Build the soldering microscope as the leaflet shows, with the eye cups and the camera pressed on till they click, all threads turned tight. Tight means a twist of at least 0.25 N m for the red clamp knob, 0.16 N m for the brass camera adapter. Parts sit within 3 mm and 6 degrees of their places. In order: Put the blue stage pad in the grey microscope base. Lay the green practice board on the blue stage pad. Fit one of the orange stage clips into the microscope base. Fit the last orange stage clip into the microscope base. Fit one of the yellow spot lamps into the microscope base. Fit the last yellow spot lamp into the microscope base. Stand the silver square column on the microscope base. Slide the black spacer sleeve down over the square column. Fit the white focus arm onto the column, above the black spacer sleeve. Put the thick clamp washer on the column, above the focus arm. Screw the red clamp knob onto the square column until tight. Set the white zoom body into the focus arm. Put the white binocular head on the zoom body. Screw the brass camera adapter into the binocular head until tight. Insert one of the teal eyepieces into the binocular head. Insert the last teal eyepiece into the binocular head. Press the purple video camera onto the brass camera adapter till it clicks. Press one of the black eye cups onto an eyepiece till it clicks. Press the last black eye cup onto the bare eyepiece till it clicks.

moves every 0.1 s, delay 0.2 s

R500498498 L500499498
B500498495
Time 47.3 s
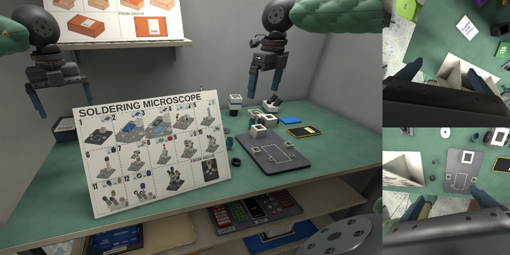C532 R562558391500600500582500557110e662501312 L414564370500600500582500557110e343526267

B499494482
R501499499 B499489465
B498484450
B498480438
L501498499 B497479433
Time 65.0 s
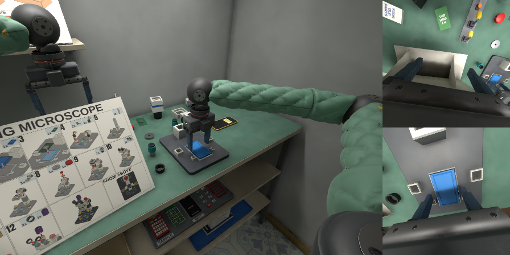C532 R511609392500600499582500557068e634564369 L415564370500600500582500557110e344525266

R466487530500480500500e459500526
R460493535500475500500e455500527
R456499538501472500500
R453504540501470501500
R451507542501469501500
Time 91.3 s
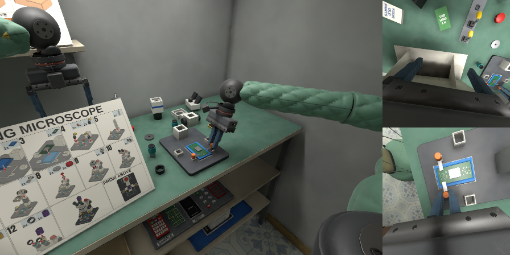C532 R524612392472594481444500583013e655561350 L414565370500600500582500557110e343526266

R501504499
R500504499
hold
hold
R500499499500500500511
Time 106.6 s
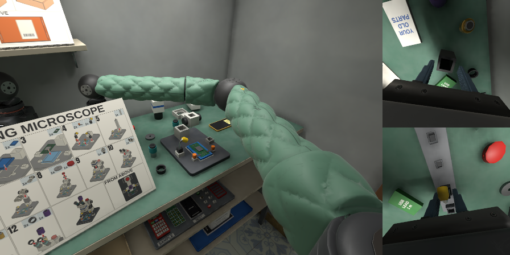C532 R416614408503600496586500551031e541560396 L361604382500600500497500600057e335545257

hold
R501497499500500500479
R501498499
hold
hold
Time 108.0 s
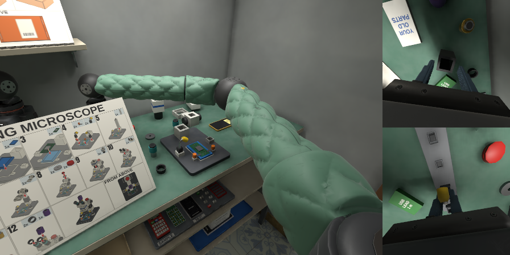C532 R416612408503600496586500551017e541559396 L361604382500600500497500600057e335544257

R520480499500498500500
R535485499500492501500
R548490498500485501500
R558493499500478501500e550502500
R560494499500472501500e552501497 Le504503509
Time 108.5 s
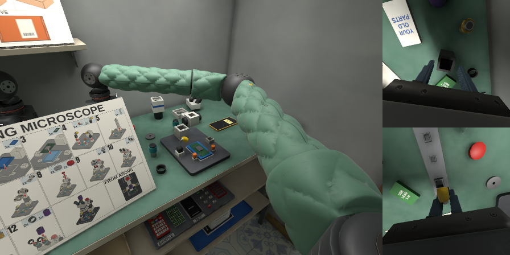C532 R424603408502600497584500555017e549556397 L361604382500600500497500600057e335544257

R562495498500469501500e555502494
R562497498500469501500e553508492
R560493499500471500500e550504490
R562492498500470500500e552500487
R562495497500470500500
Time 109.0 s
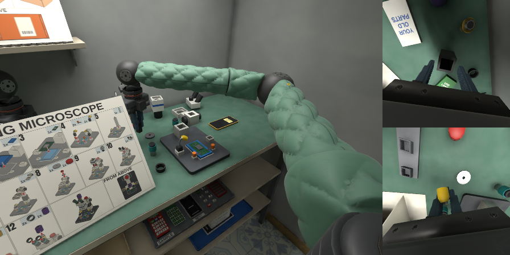C532 R454601408501600498548501587017e579556394 L361603382500600500497500600057e335544257

R559493498500470501500
R561494499500469501500
R560495499500470500500
R560495498501470500500
R559495498501471500500
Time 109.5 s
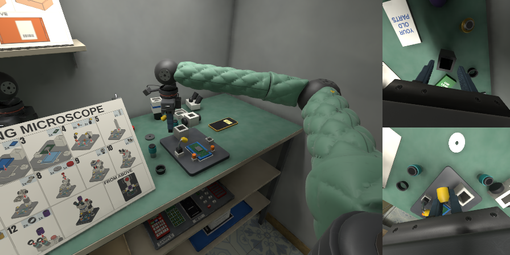C532 R484600408500600499500501600017e610558384 L360604382500600500497500600057e335544257

R556499498500475500500e544501471
R548504498500480500500
R536511499501487500500
R525517499500493500500
R512516499500497500500
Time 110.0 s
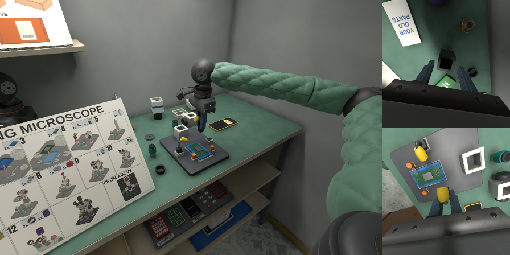C532 R514599407499600500452500588017e636559368 L360604382500600500497500600057e334545257

R504512499
R501505499
hold
hold
hold
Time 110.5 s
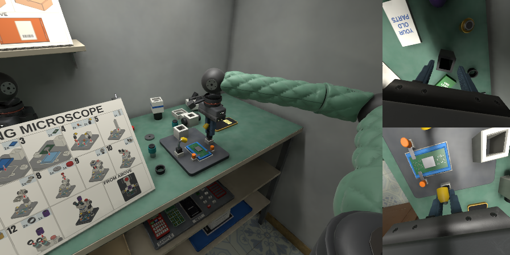C532 R524607407499600500444500583017e642561363 L360604382500600500497500600057e334545257

hold
R499498499
hold
R499498498
hold
hold
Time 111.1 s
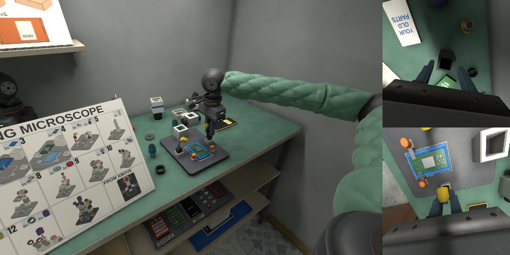C532 R523607407499600500444500583017e642561363 L360604382500600500497500600057e334545257

hold
R500499499500500499500
R499501499
R499502499
R500503499
R500503499
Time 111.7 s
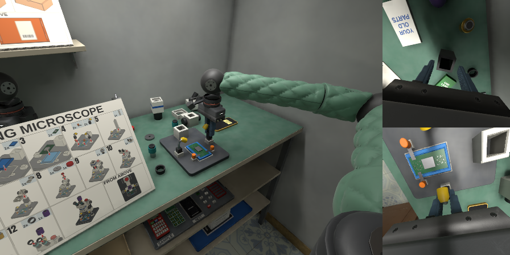C532 R523608407500600500444500583017e641561363 L360604382500600500497500600057e334545257

R500503498
R500503498
R500503499
R500503499500500499500
R500503499
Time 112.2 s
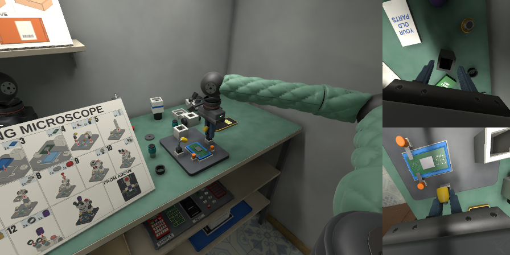C532 R523611407500600500444500583017e642561363 L360604382500600500497500600057e334545257

R499503498
R500503498
hold
R500500499
hold
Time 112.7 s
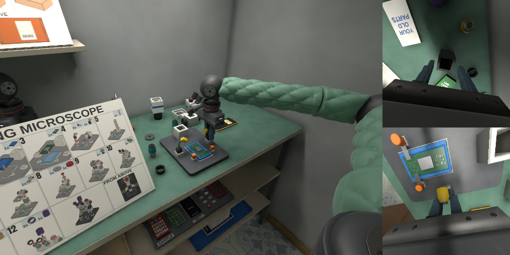C532 R523613407501600500444500583017e641562363 L360604382500600500497500600057e334545257

hold
R500499499500500500511
hold
hold
hold
R499496498
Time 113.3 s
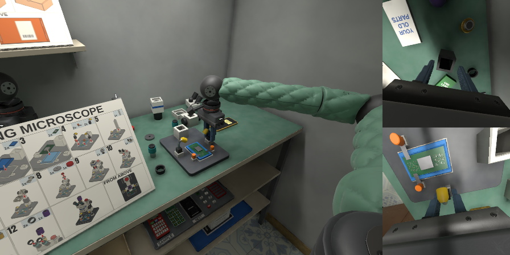C532 R523613408501600500444501583028e641562363 L360604382500600500497500600057e334545257

R499490498
R500481498
R500470499
R499462499
R494463500e488491509
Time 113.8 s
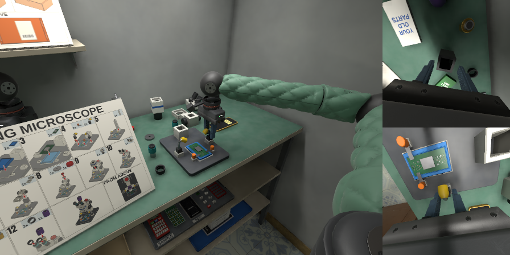C532 R523608407501600500444501583028e641561363 L360604382500600500497500600057e334545257

R487469503501501500515
R474476508501504501500
R462482512501508503500
R454485515502513504500
R453487515502516505500
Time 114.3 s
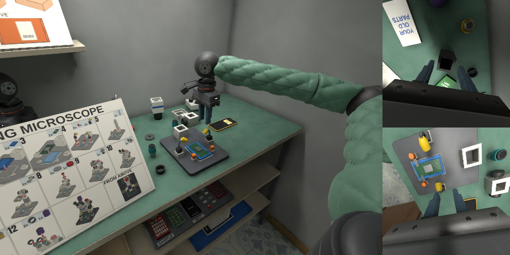C532 R515593410500600501447499585041e636558368 L360604382500600500497500600057e334545257

R453487515502517505500
R453487515502518506500e459495523
R453487515502518506500e460494521
R453487515502517506500
R453488515501517507500
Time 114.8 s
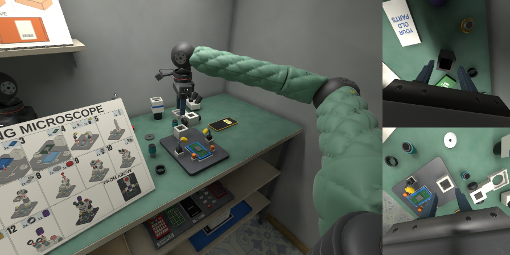C532 R491587419491599505475493597043e617555380 L360604382500600500497500600057e334544257

R453488515501517507500
R453488516501517507500
R453487515500517507500e458496514
R453487515500517507500
R453486515500517507500
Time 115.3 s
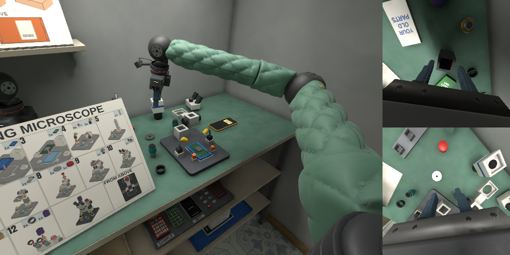C532 R466581428482598510507491599043e597553389 L360604382500600500497500600057e335544257

R453487515499517508500
R454487515499516508500
R453487515499515507500e452498508
R455488514499514506500e453496506
R460492513500510505500e458498504
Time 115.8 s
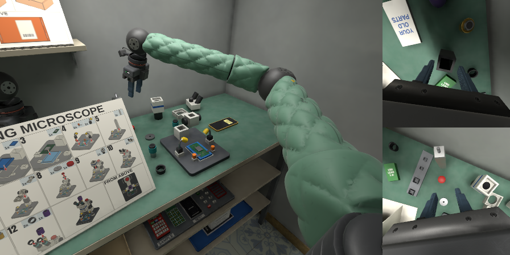C532 R441575437473595515538496592043e577551394 L361604382500600500497500600057e335544257

R469499510500505503500
R480504507
R490507503
hold
R499500499
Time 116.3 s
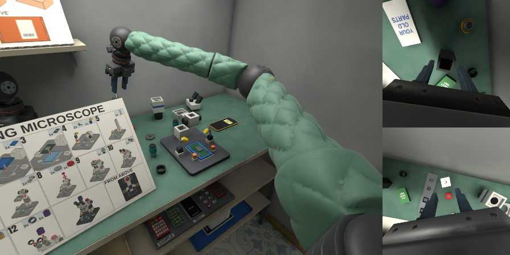C532 R425575443470594517550500587043e560549396 L361604382500600500497500600057e335544257

hold
hold
R498505501500501500500 L500504499
R496514503500502499500 L500508498500499500500
R493523504 L500511498
R491527504 L500511498
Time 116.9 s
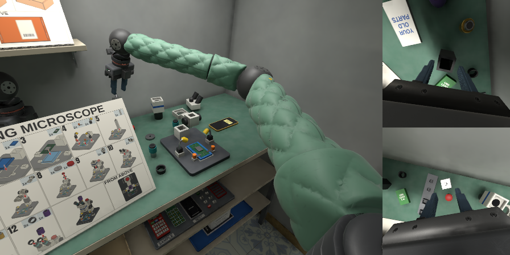C532 R424577443470594517550500587043e559551396 L361605382500600500497500600057e335545257

R492526503e485513501 L500509499
R493520502 L500505499500500500478
R495512501
R497508500
hold
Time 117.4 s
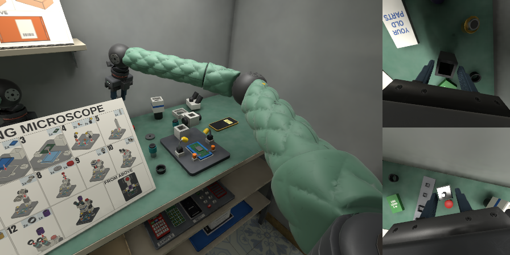C532 R420590446471594517551500586043e555555396 L361610382500600500497500600057e335547257

R500500499
R500498499500500500478
hold
hold
hold
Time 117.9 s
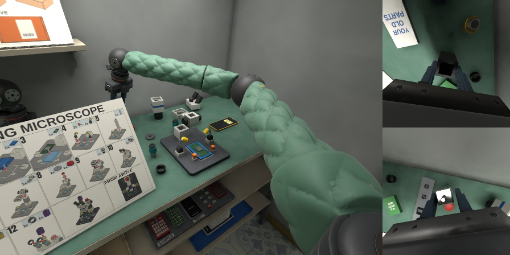C532 R419592446471594517551500586043e555557397 L361610382500600500497500600043e335547257

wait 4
R501498498
hold
hold
hold
R501490498
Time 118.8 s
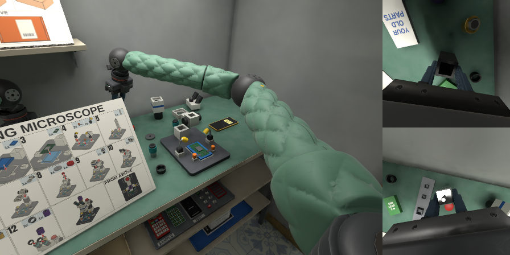C532 R419592446471594517551500586030e555557396 L361610382500600500497500600043e335547257

R504481497
R512472494501501500500
R523470489501503500500
R535473485500505501500e527492498
R543479483499507500500
R548485482499509500500
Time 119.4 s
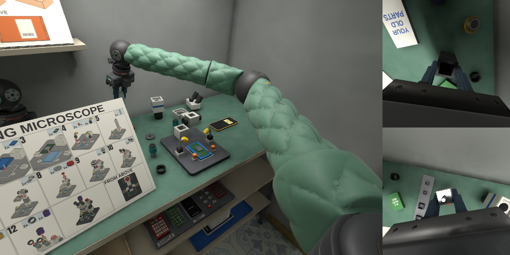C532 R425584444472594518553499585030e560554396 L361610381500600500497500600043e335547257

R550487480500510500500 L500499499
R551490480500510500500
R550490479500509500500e540500491
R550491479500509500500e540498489
R550491479500509500500
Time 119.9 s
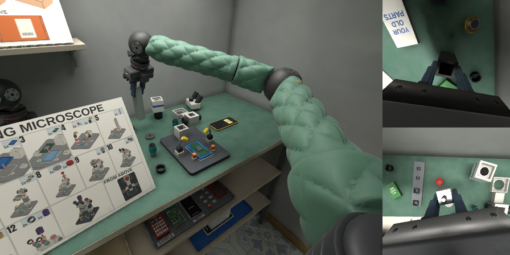C532 R449576435474594522565500576030e583551393 L361609382500600500497500600043e335547257

R551491480499510500500
R550490480500510500500
R549490480500509500500
R546492481500508500500e535500483
R539496484500505500500
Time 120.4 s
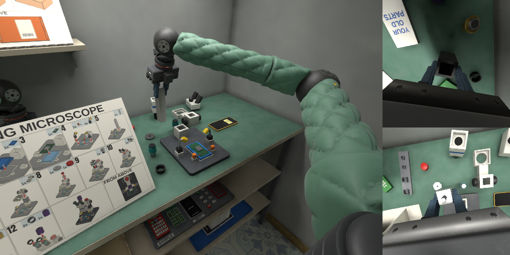C532 R475573425478594526577500563030e607551385 L361610382500600500497500600043e334547257

R531501486500503500500
R517506492
R507507496
R502504498
R500500498
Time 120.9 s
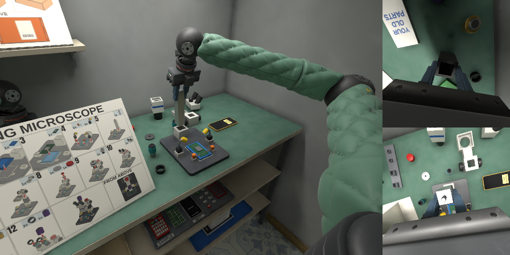C532 R493573418480594528582500557030e623552377 L360610382500600500497500600043e334548257

hold
hold
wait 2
R500499498
R499501499500499500500
R499503499
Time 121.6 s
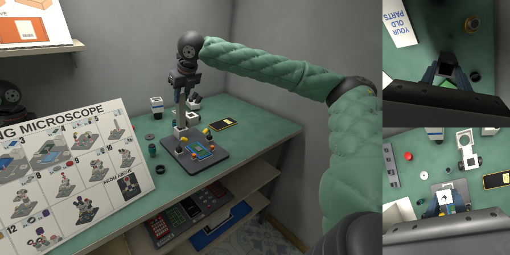C532 R493575418481594528582500557030e624553376 L360610382500600500497500600043e334547257

R499503499
R500503498
R500502498
hold
R500499498
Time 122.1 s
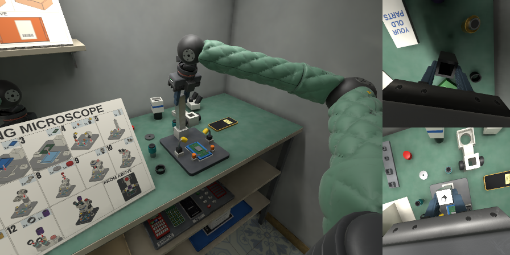C532 R493578418480594528582500557030e624554376 L360610382500600500497500600043e334547257

R500499498499500500500
hold
R499498498
R499504498
R500511498
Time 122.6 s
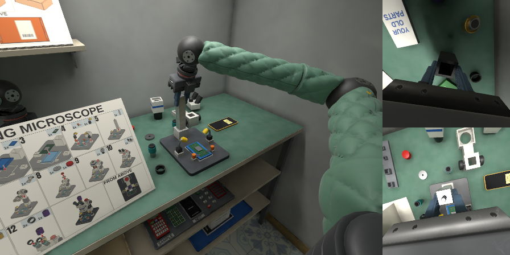C532 R493579418481594527582500557030e624554376 L360610382500600500497500600043e334547257

R500516498
R500516498
R500513498
R500508498500500500510
R500502498
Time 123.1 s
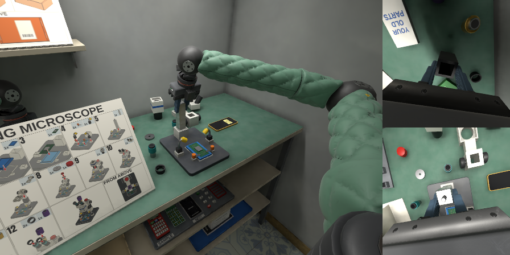C532 R493586418481594527582500557030e625556375 L360610382500600500497500600043e334547257

hold
hold
R500497499 L500497499
R501491497 L501491497500499500500
R503482494 L503484493500498500500
R505472490e500491500 L510482480501497500500
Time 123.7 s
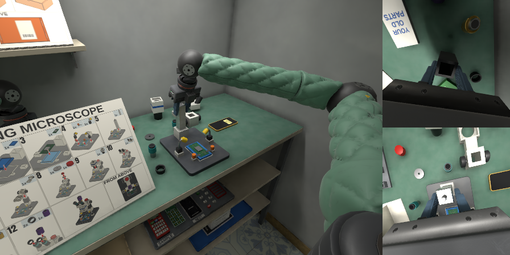C532 R493589418481594527582500557040e625557375 L360610382500600500497500600043e334547257

R507465488 L518484467500496500500
R509466489 L525486458500496500500
R512475492 L531485457500496500500
R521489496498500499500 L537482463500496499500e495491486
R532501499496500498500 L542476473499496499500
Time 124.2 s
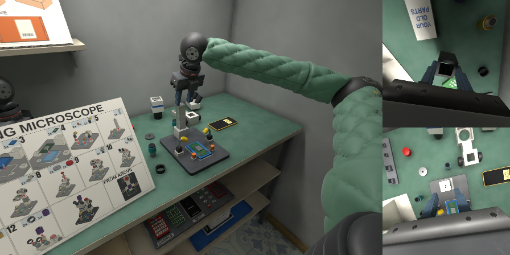C532 R497575414481594528582500557040e627553374 L367602370499600501491499600043e330543248

R543510501495500496500 L546471488499497500500
R548516502493500495500 L547470502499497500500
R549519502492500494500 L547470514500497499500
R549519502492500494500 L544472520e523485539
R549518501492500494500 L544475524500498500500e526485541
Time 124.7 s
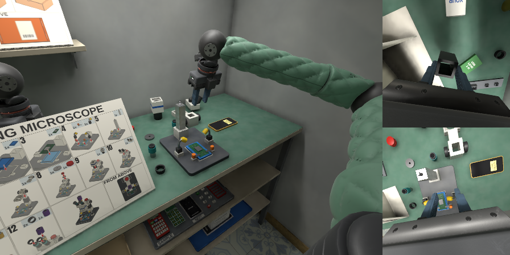C532 R512576414485596522582500557040e639555366 L387592360499600500485500599043e331536248

R550517501492500494500 L544476526500497500500e529487543
R550517502492500494500 L545478528500496500500e532488544
R546517502492500494500 L544480528501496500500
R538517501494500495500 L546480529501495500500
R528517500497500497500 L546481528501495500500
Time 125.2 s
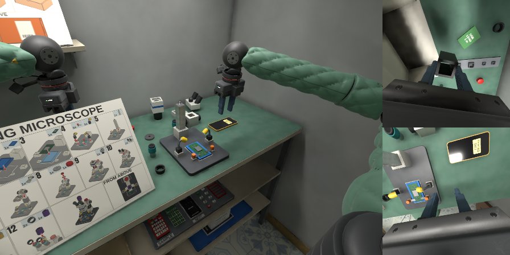C532 R538586416495600507582500557040e651558353 L410579372500600499480500598043e344527267

R516514499 L547482527500495500500
R507511499 L547483527500494500500
R501505499500500500500 L546484527501494500500e544492537
L548484527501494500500e547491536
L549483526501494500500
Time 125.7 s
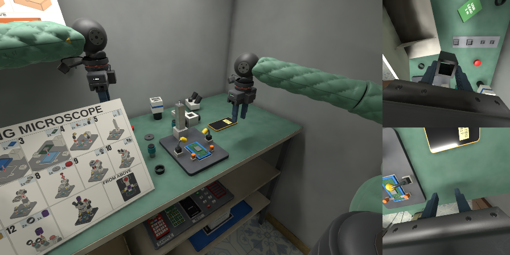C532 R553596417500600499582500557040e657559346 L437569389500600499470500595043e362522287

L549483525501494500500
L549484525501493500500
L548485525500493500500
L548486524500493500500
L549488523501493500500
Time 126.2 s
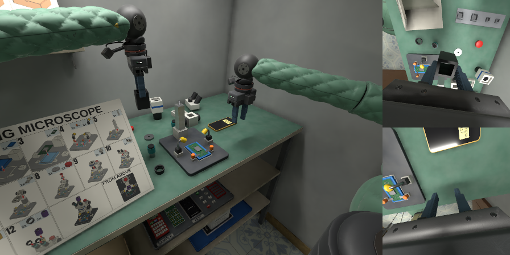C532 R553597416500600499582500557040e657560346 L460563402499600500460500592043e386516302

L546493521501493500500
L540498518501494500500
L529508512501494500500
L516516506501495500500
L506517502
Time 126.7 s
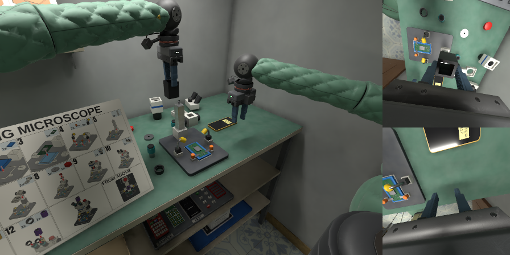C532 R553597416500600499582500557040e656559346 L487558416499600499448500585043e412515314

L501513499500499499500
L500506498
L500501498
hold
hold
